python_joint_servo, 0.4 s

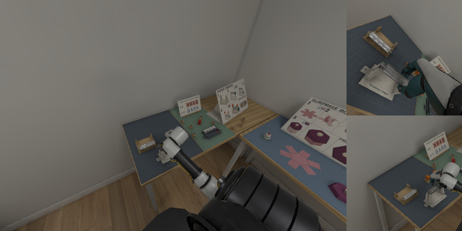R joints -2 21 114 1 -78 17, 423 -366 101, -3 -16 -99, 97 -23 0, 22, tips 16 28 124, 25 65 126, 7 66 125, -10 43 56, -22 41 51. Torso joints 420. Base. Head -41 39. Camera 58 -60 731, 58 -50 -64, -65 -76 0
arm.servo_j([-0.032, 0.359, 1.982, 0.021, -1.353, 0.300])
arm.gripper.move(0.022)
arm.move_thumb(0.016, 0.028, 0.124)
arm.move_index(0.025, 0.065, 0.126)
arm.move_middle(0.007, 0.066, 0.125)
arm.move_ring(-0.010, 0.043, 0.056)
arm.move_little(-0.022, 0.041, 0.051)
torso.move(0.420)
base.move(0.000, 0.000, 0.000)
head.move(-0.712, 0.687)

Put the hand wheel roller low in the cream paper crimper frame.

arm.servo_j([-0.025, 0.302, 1.946, -0.062, -1.330, 0.258])
arm.gripper.move(0.008)
arm.move_thumb(0.017, 0.051, 0.117)
arm.move_index(0.022, 0.053, 0.122)
arm.move_middle(0.006, 0.055, 0.121)
arm.move_little(-0.021, 0.041, 0.052)
head.move(-0.709, 0.687)
